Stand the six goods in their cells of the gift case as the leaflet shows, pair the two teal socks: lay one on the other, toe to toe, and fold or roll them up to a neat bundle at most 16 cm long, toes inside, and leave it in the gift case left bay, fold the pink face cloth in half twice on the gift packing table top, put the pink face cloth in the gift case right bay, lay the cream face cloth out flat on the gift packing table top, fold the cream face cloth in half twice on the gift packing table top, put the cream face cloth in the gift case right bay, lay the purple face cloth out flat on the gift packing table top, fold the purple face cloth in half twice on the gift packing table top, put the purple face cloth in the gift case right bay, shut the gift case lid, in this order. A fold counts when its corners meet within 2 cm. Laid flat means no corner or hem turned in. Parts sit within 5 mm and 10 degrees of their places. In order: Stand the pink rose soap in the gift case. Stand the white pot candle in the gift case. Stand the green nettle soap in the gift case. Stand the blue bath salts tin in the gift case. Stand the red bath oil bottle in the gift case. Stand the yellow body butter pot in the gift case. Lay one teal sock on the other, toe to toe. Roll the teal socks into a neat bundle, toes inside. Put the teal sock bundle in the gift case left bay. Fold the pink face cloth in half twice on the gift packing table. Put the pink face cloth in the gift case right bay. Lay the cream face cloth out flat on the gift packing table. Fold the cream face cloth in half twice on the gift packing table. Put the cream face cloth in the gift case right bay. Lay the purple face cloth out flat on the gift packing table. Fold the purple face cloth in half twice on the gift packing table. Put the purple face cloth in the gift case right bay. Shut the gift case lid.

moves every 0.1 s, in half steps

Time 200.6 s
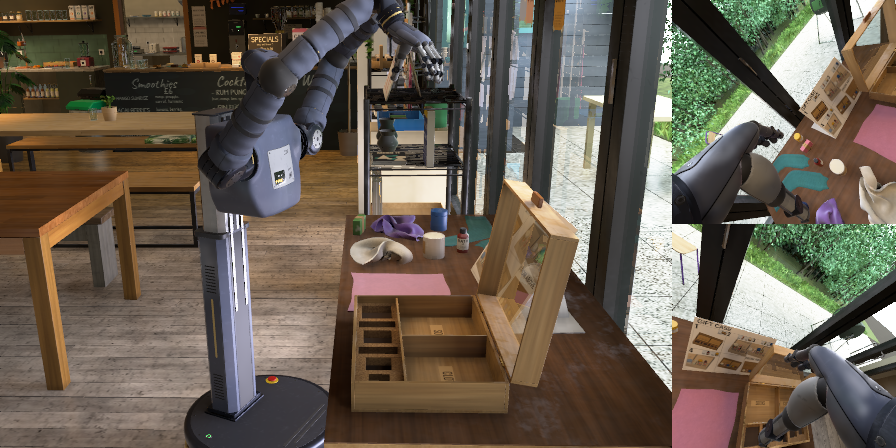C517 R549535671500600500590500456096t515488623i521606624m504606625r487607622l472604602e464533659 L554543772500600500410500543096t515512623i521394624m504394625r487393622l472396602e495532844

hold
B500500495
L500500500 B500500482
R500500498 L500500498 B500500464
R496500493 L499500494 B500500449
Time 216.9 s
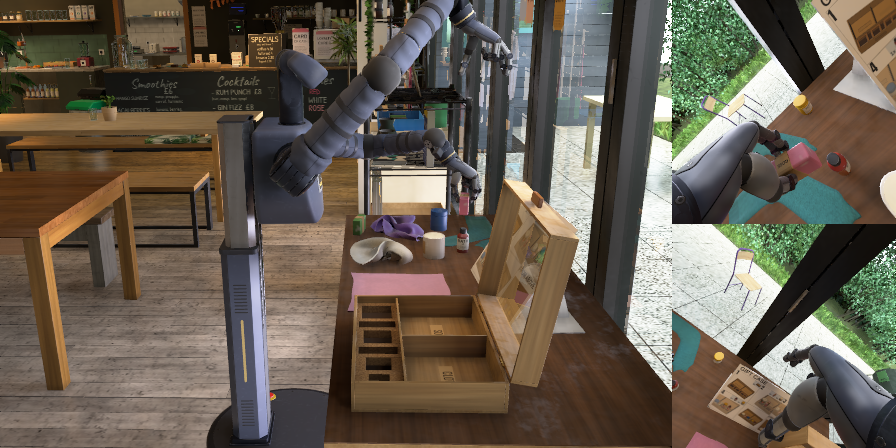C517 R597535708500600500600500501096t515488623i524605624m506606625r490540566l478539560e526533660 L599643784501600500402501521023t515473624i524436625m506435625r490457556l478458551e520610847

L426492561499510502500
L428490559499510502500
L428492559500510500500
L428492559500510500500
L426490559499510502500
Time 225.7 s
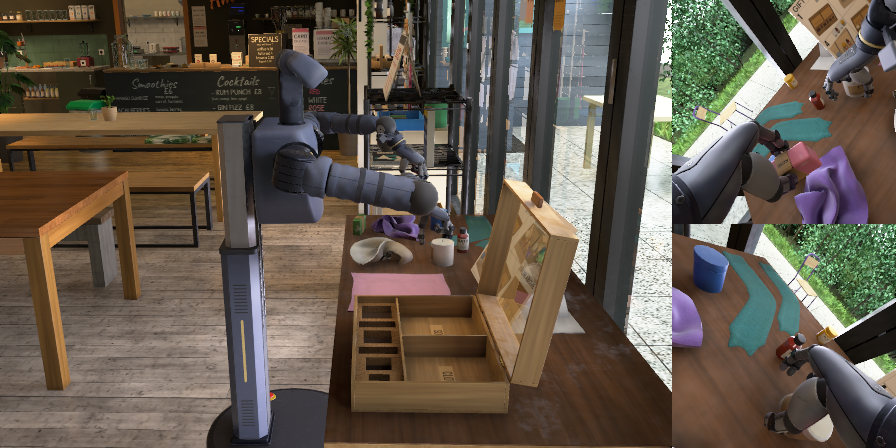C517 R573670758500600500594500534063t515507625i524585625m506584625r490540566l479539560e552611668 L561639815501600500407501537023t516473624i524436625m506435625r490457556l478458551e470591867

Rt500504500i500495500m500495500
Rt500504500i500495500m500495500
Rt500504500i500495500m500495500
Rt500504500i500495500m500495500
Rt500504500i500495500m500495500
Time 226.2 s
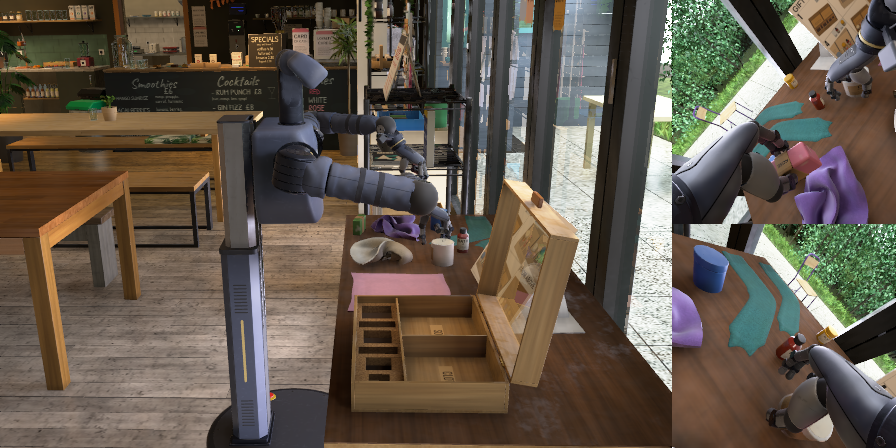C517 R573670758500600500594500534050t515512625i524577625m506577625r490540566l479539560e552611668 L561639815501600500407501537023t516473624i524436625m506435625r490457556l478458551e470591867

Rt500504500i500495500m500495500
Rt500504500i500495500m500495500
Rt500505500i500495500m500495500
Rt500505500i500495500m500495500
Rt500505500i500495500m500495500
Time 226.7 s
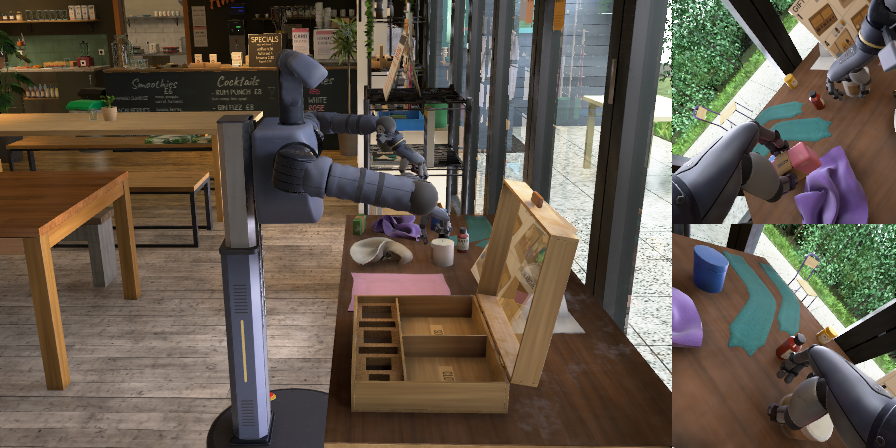C517 R573670758500600500594500534036t515519625i523570625m506569625r490540566l479539560e552611668 L561639815501600500407501537023t516473624i524436625m506435625r490457556l478458551e470591867

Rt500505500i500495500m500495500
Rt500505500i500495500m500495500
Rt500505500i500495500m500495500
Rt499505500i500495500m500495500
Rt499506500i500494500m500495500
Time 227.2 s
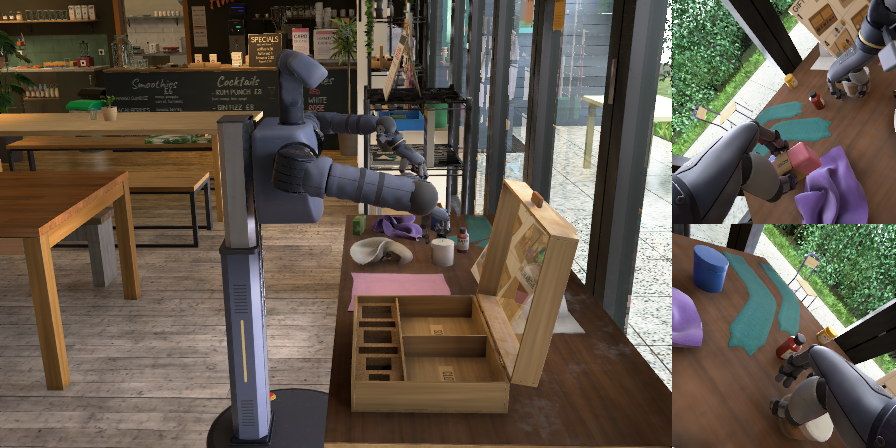C517 R573670758500600500594500534021t515526625i524562626m506562625r490540566l479539560e552611668 L561639815501600500407501537023t516473624i524436625m506435625r490457556l478458551e470591867

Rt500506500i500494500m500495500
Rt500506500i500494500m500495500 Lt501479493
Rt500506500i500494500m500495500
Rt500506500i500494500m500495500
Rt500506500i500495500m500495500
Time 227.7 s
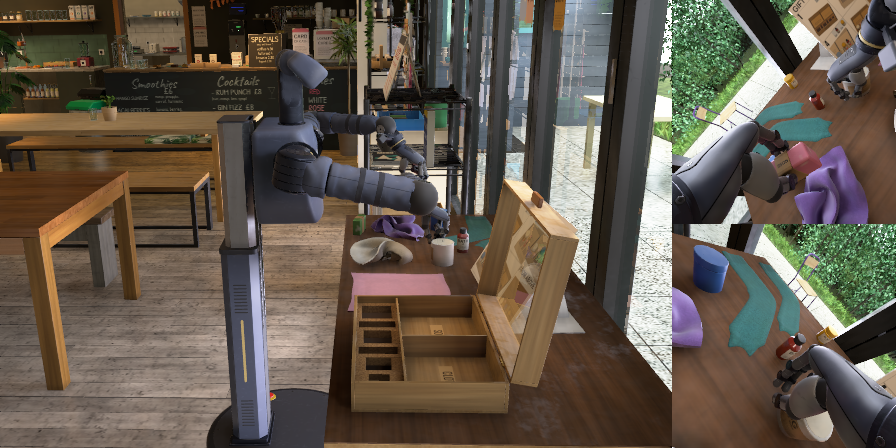C517 R573670758500600500594500534004t515535625i524553626m506554626r490540566l479539560e552611668 L561639815501600500407501537023t515473624i524436625m506435625r490457556l478458551e470591867

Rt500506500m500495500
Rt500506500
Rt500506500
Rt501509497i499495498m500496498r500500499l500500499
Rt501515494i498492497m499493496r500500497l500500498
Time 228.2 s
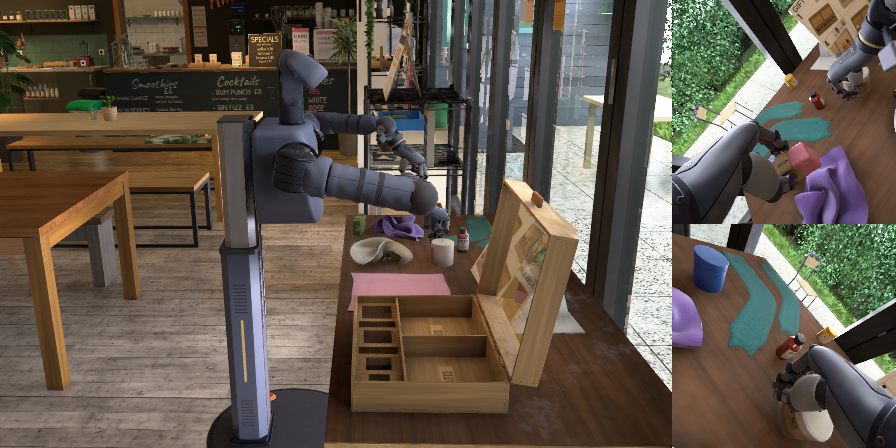C517 R573670758500600500594500534000t515542625i524550626m506550626r490540566l479539560e552611668 L561639815501600500407501537023t515473624i524436625m506435625r490457556l478458551e470591867

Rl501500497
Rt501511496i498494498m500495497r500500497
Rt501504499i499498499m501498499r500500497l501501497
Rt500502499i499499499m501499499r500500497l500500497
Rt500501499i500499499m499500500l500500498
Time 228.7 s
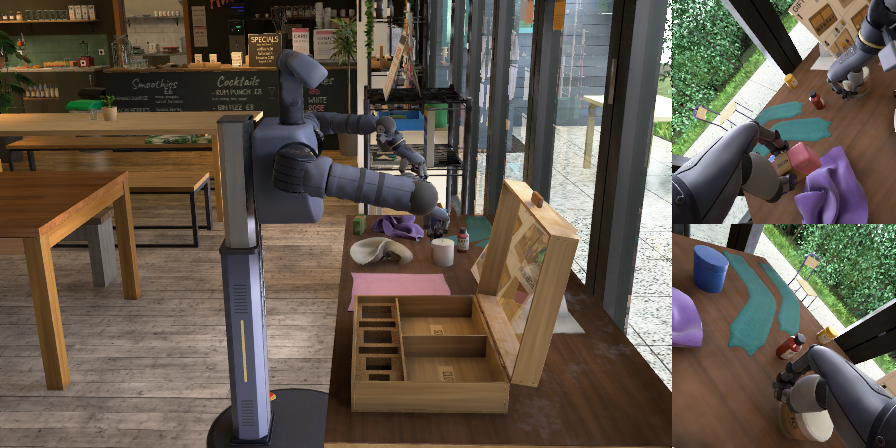C517 R573670758500600500594500534000t515542624i523550625m507550625r490540561l479539555e552611668 L561639815501600500407501537023t515473624i524436625m506435625r490457556l478458551e470591867

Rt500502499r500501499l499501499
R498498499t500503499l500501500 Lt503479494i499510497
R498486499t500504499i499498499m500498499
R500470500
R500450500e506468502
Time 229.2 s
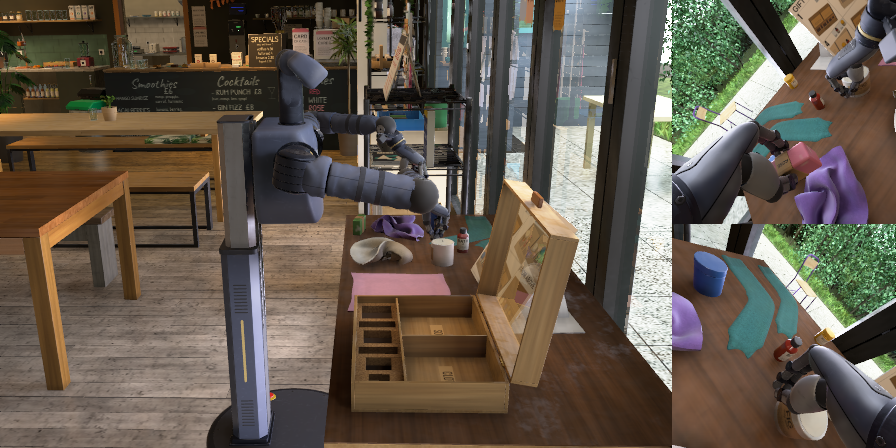C517 R573667758500600500594500534000t515542624i524550625m506550625r490541560l479540555e552609668 L561639815501600500407501537023t516473624i524436625m506435625r490457556l478458551e470591867

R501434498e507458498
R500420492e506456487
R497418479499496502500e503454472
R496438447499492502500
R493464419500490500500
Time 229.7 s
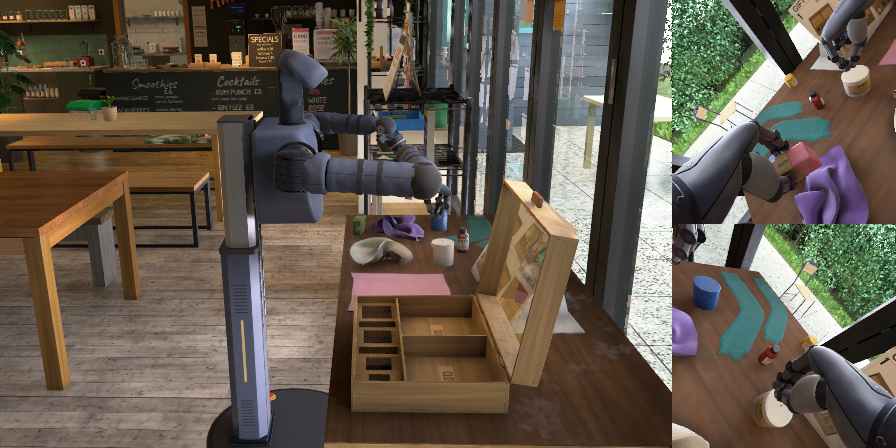C517 R573647750500600500593500538000t515542624i523551625m506550625r490541560l479540555e553598661 L561639815500600499407501537023t516473624i524436625m506435625r490457556l478458551e470591867

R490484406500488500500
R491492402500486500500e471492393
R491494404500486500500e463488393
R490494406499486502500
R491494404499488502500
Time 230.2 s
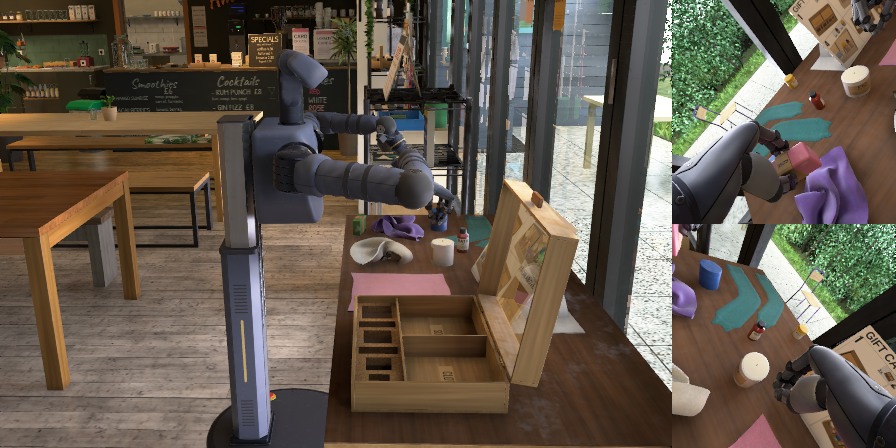C517 R570645727500600500588500548000t515542624i523551625m506550625r490541560l479540555e544596633 L561638815501600500407501537023t516473624i524436625m506435625r490457556l478458551e470591867

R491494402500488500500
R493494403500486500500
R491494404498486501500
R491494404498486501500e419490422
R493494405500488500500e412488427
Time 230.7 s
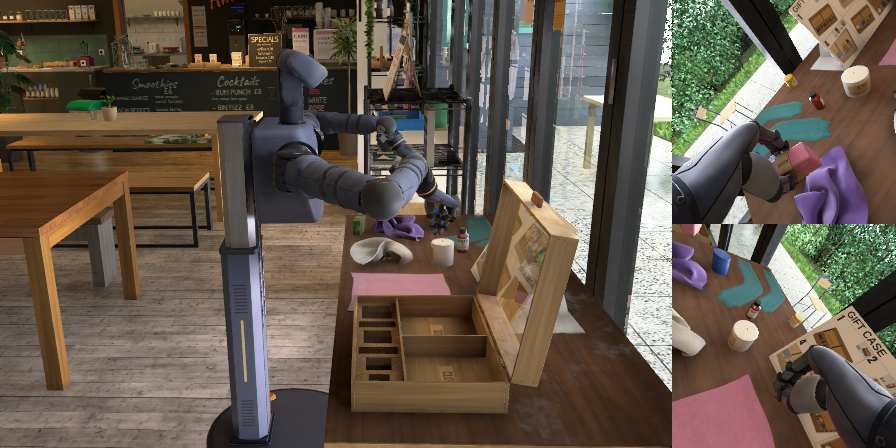C517 R568643698500600500580500559000t515542624i523551625m506550625r490541560l479540555e524595608 L561638815501600500407501537023t516473624i524436625m506435625r490457556l478458551e470591867

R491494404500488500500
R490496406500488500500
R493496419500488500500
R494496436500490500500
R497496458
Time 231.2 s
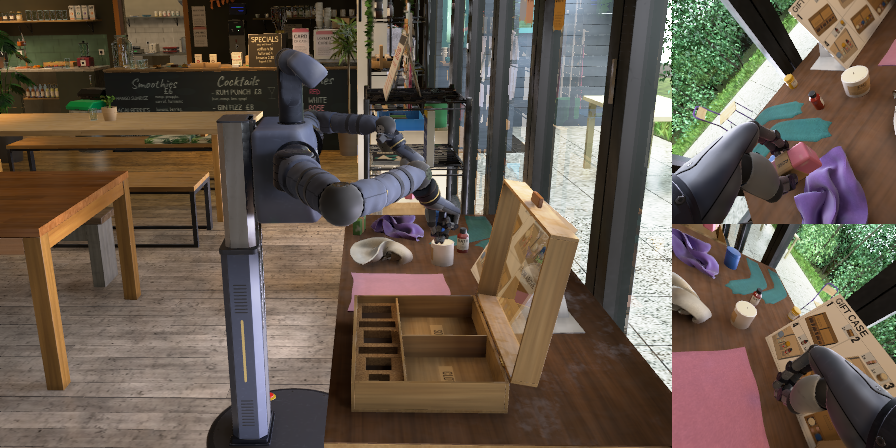C517 R565642676500600500574499567000t515542624i523551625m506550625r490541560l479540555e502594595 L561638815501600500407501537023t516473624i524436625m506435625r490457556l478458551e470591867

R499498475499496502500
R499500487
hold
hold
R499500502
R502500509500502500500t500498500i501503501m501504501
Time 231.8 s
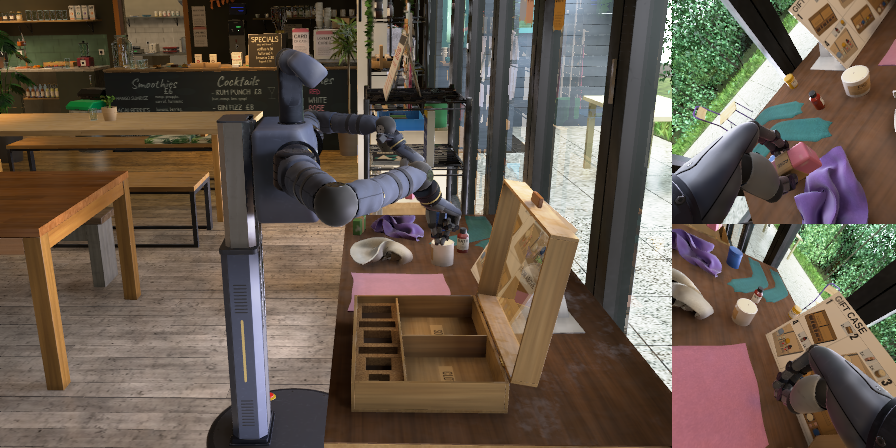C517 R565642674500600500573500568000t515542624i523551625m506550625r490541560l479540555e499594594 L561639815501600500407501537023t516473624i524436625m506435625r490457556l478458551e470591867

R502502515500504500500t500478503i504522504m501524504r500500502l500500502
R503504526500506500500t500459502i501542502m501542502
R505504535500508500500t500456500m500542499
R507504543500508500500i497523498r500500502l500500502
R509504550500510500500i498513497m499513497
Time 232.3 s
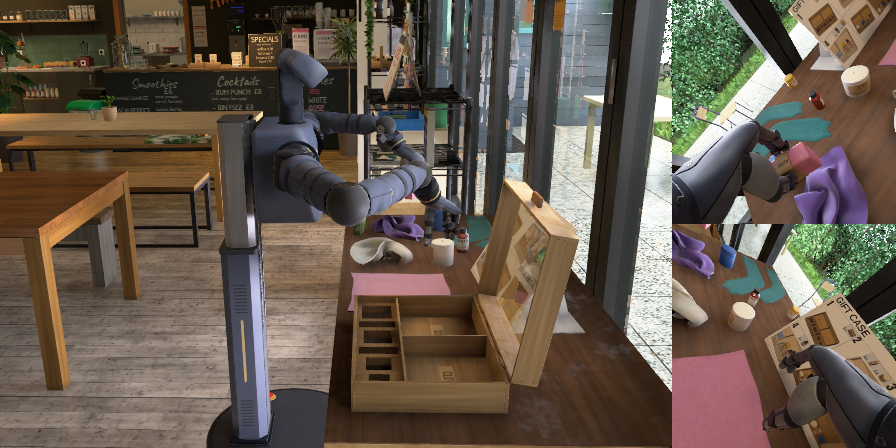C517 R566642680500600500577500564073t515502626i525590628m507592627r490541562l479540557e507595597 L561638815501600500407501537023t516473624i524436625m506435625r490457556l478458551e470591867

R511506553500510500500r500500502l500500502e556496530
R509506552500510500500r499500502
R509504552501510498500 L500498500500502500500
R509504552501512498500l500499501 L500498500
R509506552500512500500
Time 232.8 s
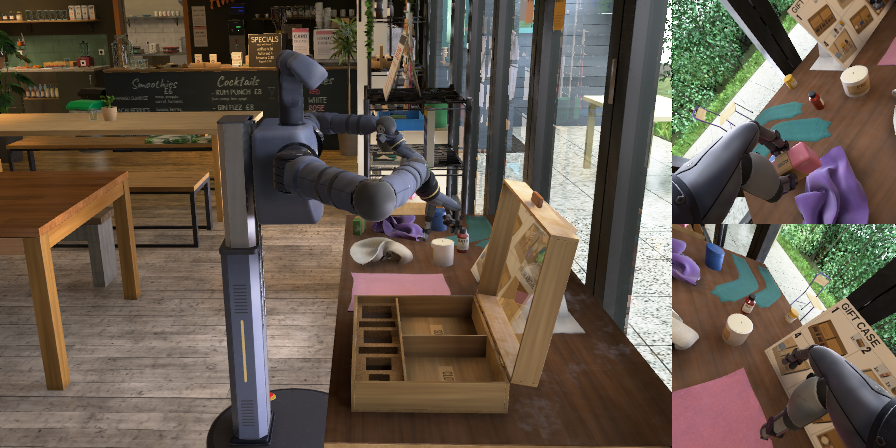C517 R569644696500600500583500556090t515494625i524599625m506600625r490541565l478540559e521595606 L561638815501600500408501538023t516473624i524436625m506435625r490457556l478458551e470592867

R509506552500510500500
R509506552500510500500l501500500
R509504550500510500500
R509504550500510500500
R509506552500510500500
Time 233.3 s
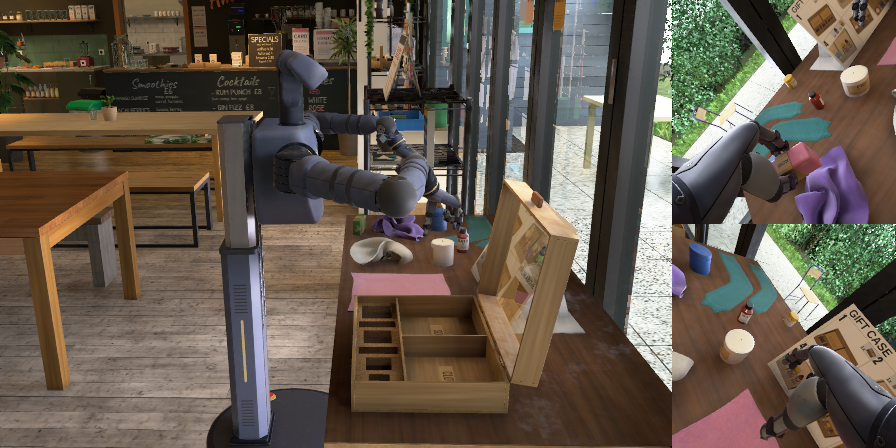C517 R572646710499600500588500547090t515494625i524599625m506600625r490541566l479539560e534597619 L561639815501600500408501538023t516473624i524436625m506435625r490457556l478458551e470592867

R509506552500512500500
R509506552500512500500
R509504552501510498500e534496557
R509506552501510498500e531498554
R509506552500510500500
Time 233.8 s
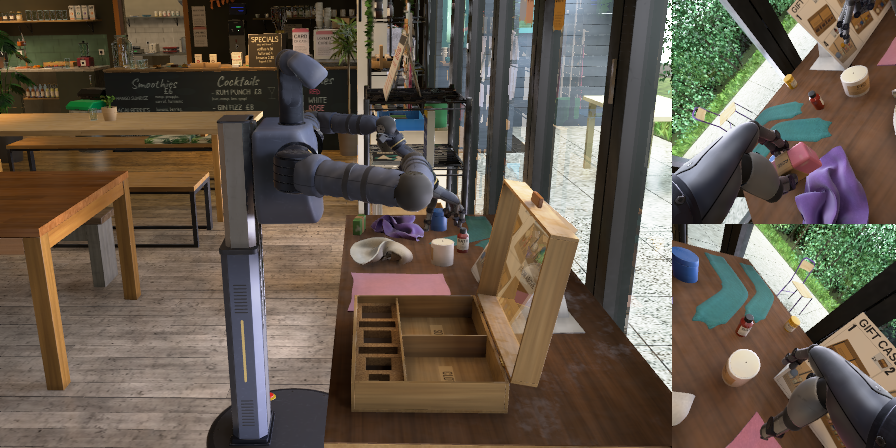C517 R575647725500600500593500538090t515494625i524599625m506600625r490541566l479539560e544597634 L561638815501600500408501538023t516473624i524436625m506435625r490457556l478458551e470591867

R507508552500510500500
R509506550500510500500
R509508550500510500500
R508516546500510500500
R506526541501510498500
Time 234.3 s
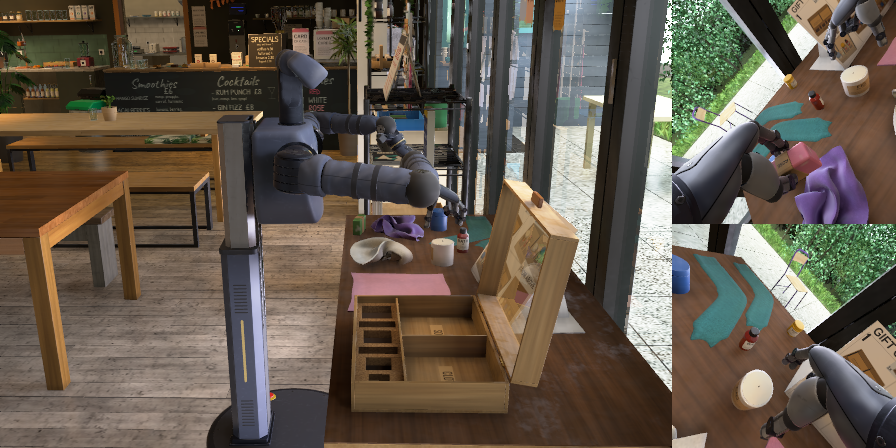C517 R577650738499600500596501529090t515494625i524599625m506600625r490541566l479539560e550600650 L561639815501600500408501538023t516473624i524436625m506435625r490457556l478458551e470591867

R505538528
R502548515500502500500e502520517
R501552504500502500500
R500552500
R498544499
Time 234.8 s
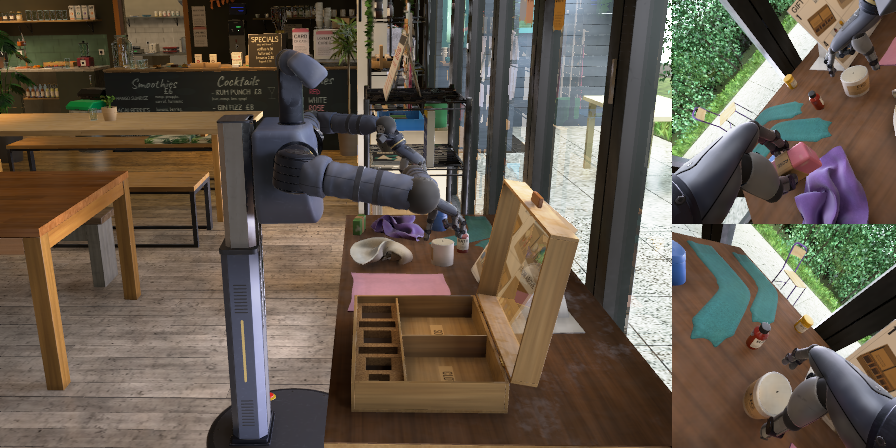C517 R578663742500600500597500525090t515494625i524599625m506600625r490541566l479539560e551607655 L561639815501600500408501538023t516473624i524436625m506435625r490457556l478458551e470591867

R500536500
R500524500
R499516498
R501506498
R500502500
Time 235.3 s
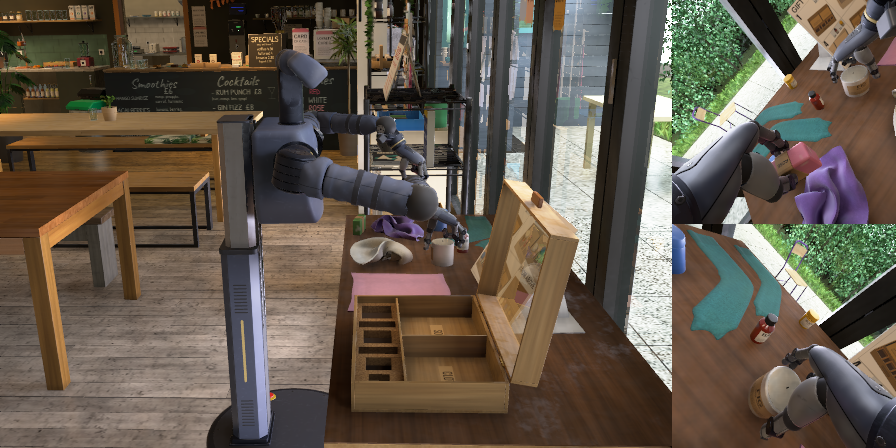C517 R578669742500600500597500525090t515494625i524599625m506600625r490541566l479539560e550610655 L561639815501600500408501538023t516473624i524436625m506435625r490457556l478458551e470591867

hold
hold
Rt500503500i500496500m500495500
Rt500504500i500495500
Ri500495500m500495500
Rt500503500i500497500m500496500
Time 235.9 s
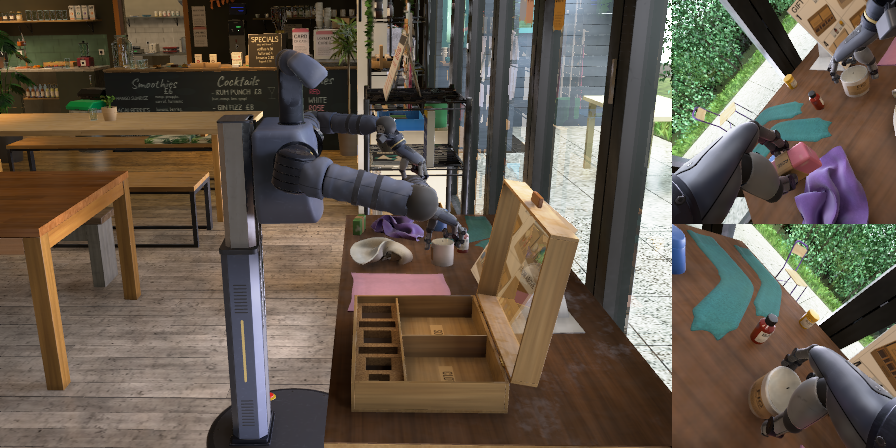C517 R578669743500600500597500525081t515498625i524594625m506595625r490541566l479539560e550611655 L561639815501600500408501538023t516473624i524436625m506435625r490457556l478458551e470591867

Rt500503500
Ri500498500
Rt500510501i500494501m500495500r500500498l500500498
Rt500501500i500499500m500499500r500499500l500499500
Rt500507500i500496500m500496500r500500499l500500499
Rt500496499i500503499m500503500r500500502l500500501
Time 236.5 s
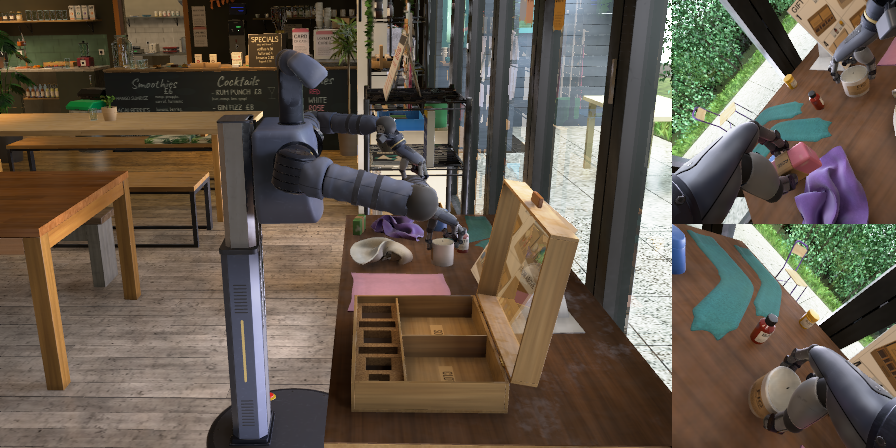C517 R578669743500600500597500525069t515505625i523589626m506589625r490540565l478539559e550611655 L561639815501600500408501538023t516473624i524436625m506435625r490457556l478458551e470591867

Rt500497499
hold
hold
Rt500504500i500495500m500495500
Rt500506500i500494500
Rt500506500i500494500m500495500
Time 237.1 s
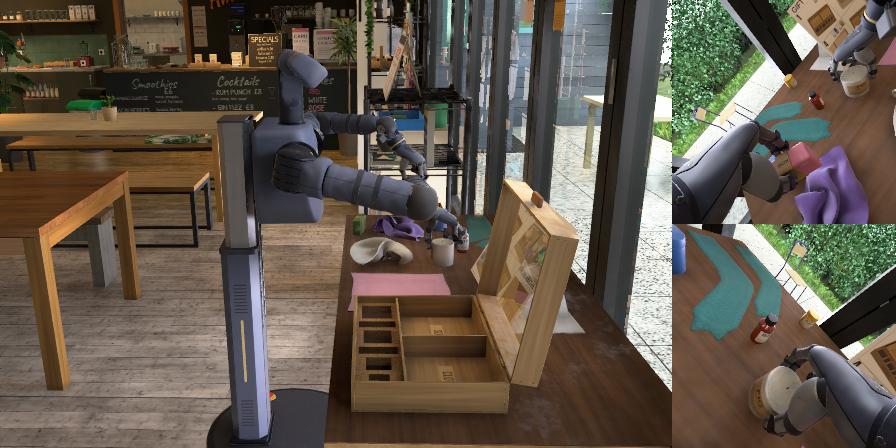C517 R578669743500600500597500525069t515504624i523588625m506589625r490540566l478539560e550611655 L561639815501600500408501538023t516473624i524436625m506435625r490457556l478458551e470591867

Rt500503500i500498500m500499500
Rt500507500i500497500m500498500r500500498l501500499
Rt500511500i500495500m500496500r500500497l501500497
hold
Rt501511500i500494500m500494500r500500497
Rt501510500m500495500r500500497l501501497
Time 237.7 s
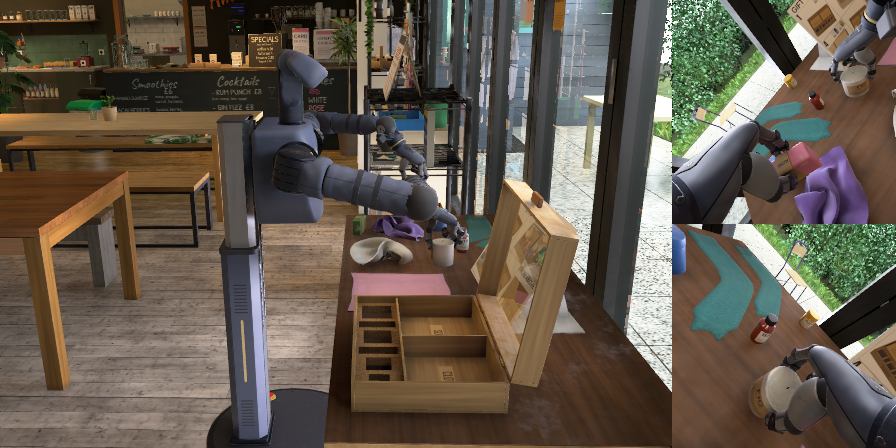C517 R578669743500600500597500525064t515507624i524585625m506586625r490540563l479539557e550611655 L561639815501600500408501538023t516473624i524436625m506435625r490457556l478458551e470591867

Rt500508500i500495500
Ri499496500m500497499r500500497
Rt500509500m500496499r500501497l500500498
Rt501514499i499493500m500494499l500501498
Rt501518499i499491500m500492499r500501498
Rr500501498l500501498
Rm500492499
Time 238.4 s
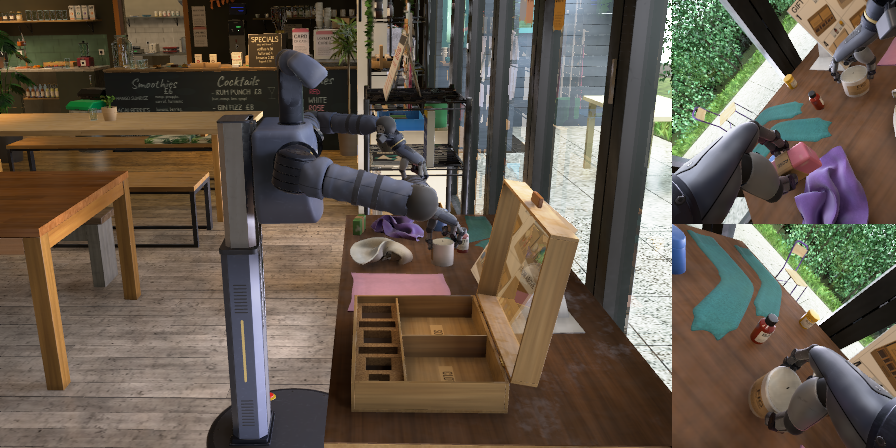C517 R578669743500600500597500525063t515507624i523585625m506586625r490541558l479541552e550611655 L561639815501600500408501538023t516473624i524436625m506435625r490457556l478458551e470591867

Rr500501498
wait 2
R501496498
R501492498
R500484500
R498478501
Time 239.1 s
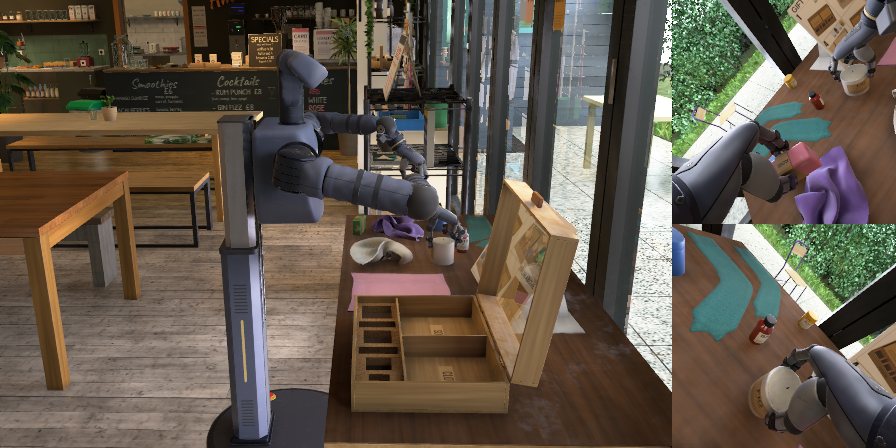C517 R578667742500600500597500525063t515508624i523585625m506586625r490542556l478541551e550610655 L561639815500600500408501538023t516473624i524436625m506435625r490457556l478458551e470591867

R498478499
R500478500
R500482500e503484503
R500488500
hold
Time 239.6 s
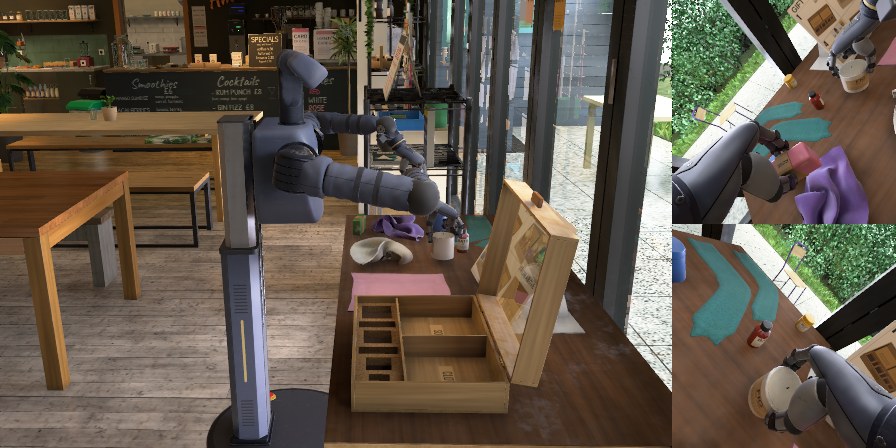C517 R578663742500600500597500525063t515508624i523585625m506586625r490542556l478541551e551607655 L561639815500600500408501538023t516473624i524436625m506435625r490457556l478458551e470591867

hold
hold
R500486500
R498474499
R498458499
R499446498
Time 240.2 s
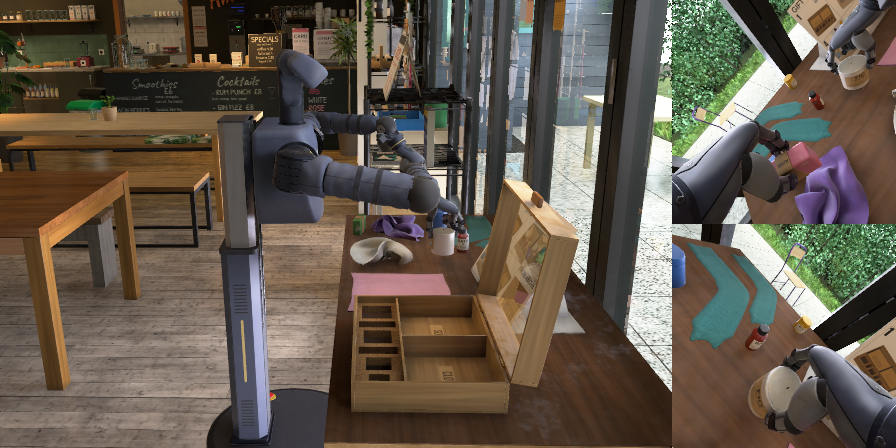C517 R578658742500600500597500525063t515508624i523585625m506586625r490542556l478541551e551605655 L561639815501600500408501538023t516473624i524436625m506435625r490457556l478458551e470591867

R497432495500498500500
R495428486500496500500e500454484
R490436466500492500500
R486454444500488500500
R481472431500486500500
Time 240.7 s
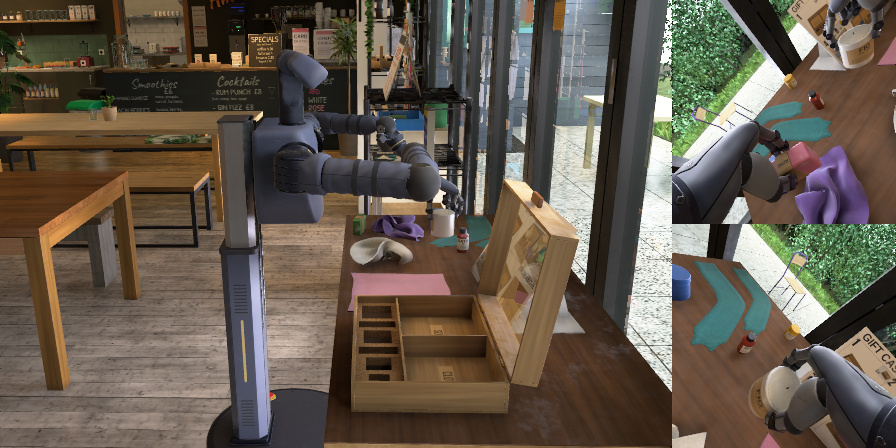C517 R577643737500600500596500530063t515508624i523585625m506586625r490542556l478541551e550596646 L561639815500600500408501538023t516473624i524436625m506435625r490457556l478458551e470591867

R479486424500484500500
R480492422500484500500
R479494424500484500500
R479494424499484502500e448490418
R479494424499484502500
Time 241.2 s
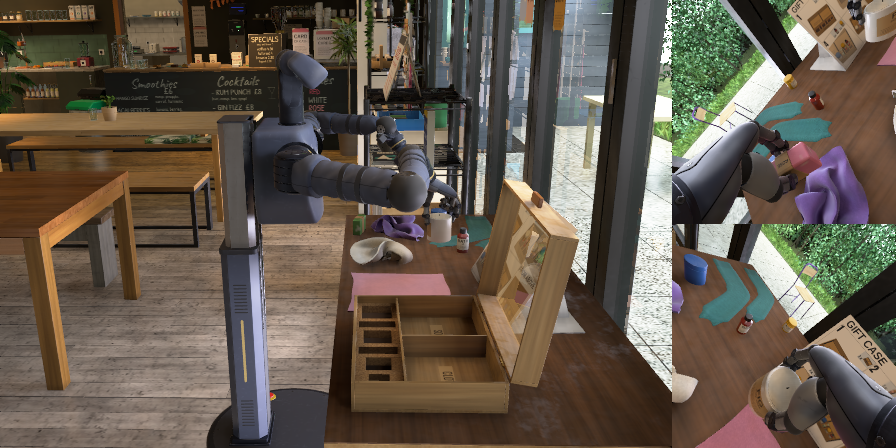C517 R571640715500600500589500545063t515508624i523585625m506586625r490542556l478541551e538595623 L561639815500600500408501538023t516473624i524436625m506435625r490457556l478458551e470592867

R480494422500484500500
R479494424500484500500
R479494424500484500500
R479494424500484500500
R480494422498484499500
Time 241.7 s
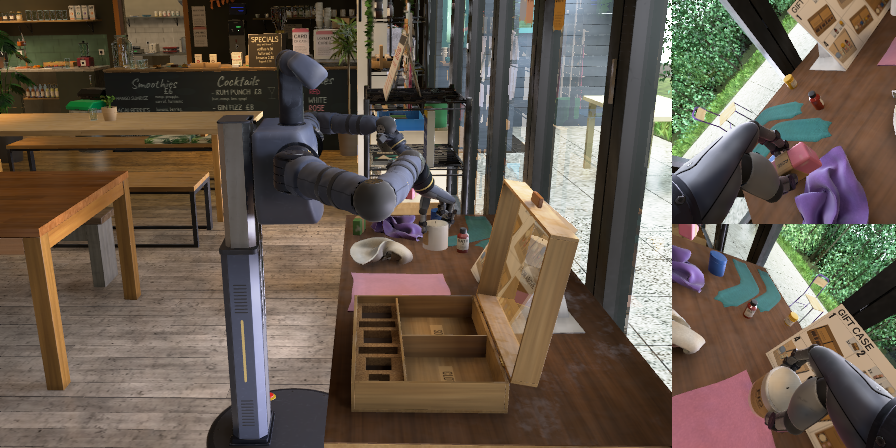C517 R565639694500600501582500558063t515508624i523585625m506586625r490542556l478541551e518595603 L561639815501600500408501538023t516473624i524436625m506435625r490457556l478458551e470592867

R479494424498484501500
R482494435499486502500
R487494449500488500500
R491496464500492500500
R494496478500496500500
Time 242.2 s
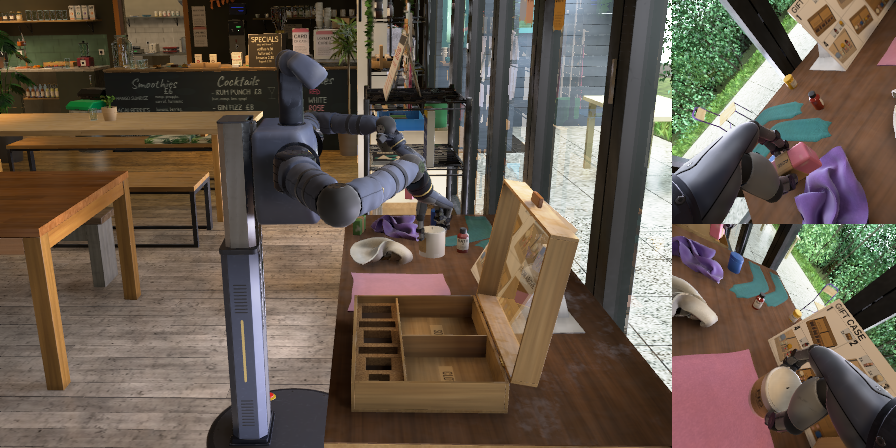C517 R561638679500600500574500567063t515508624i523585625m506586625r490542556l478541551e500594594 L561638815501600500408501538023t516473624i524436625m506435625r490457556l478458551e470592867

R497498489
R499498498
hold
hold
hold
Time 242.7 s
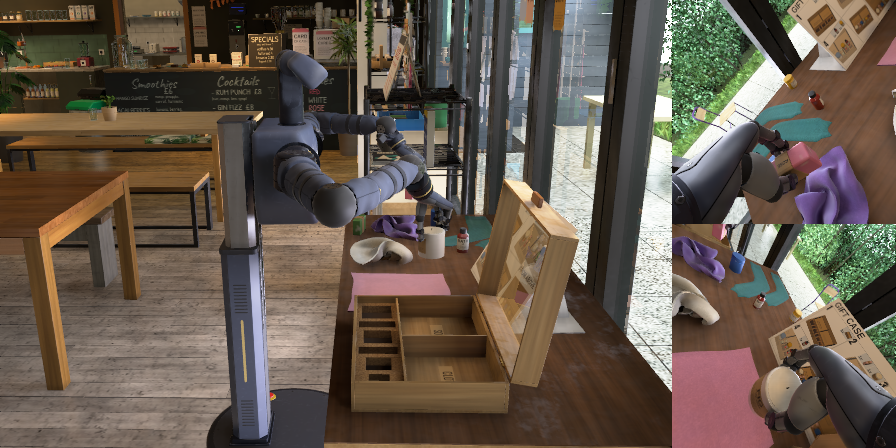C517 R560638677500600500574500568063t515508624i523585625m506586625r490542556l478541551e498594594 L561639815501600500408501538023t516473624i524436625m506435625r490457556l478458551e470592867

B500500495
B500500487
B500500476
R499498498 B500500467
L501498496 B500500458
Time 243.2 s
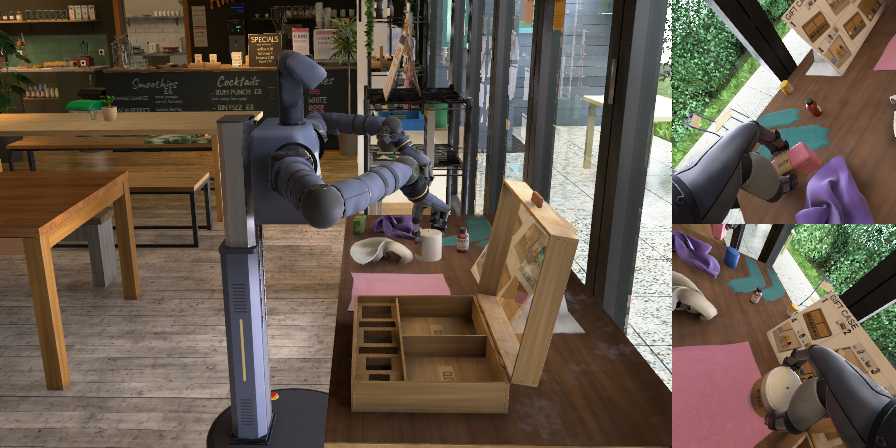C517 R557638670500600500578500563063t515508624i523585625m506586625r490542556l478541551e490594591 L567639808501600500410501544023t516473624i524436625m506435625r490457556l478458551e479592865

R498498498 B500500450
R498498498 B500500443
B500500436
B500500430
B500500426
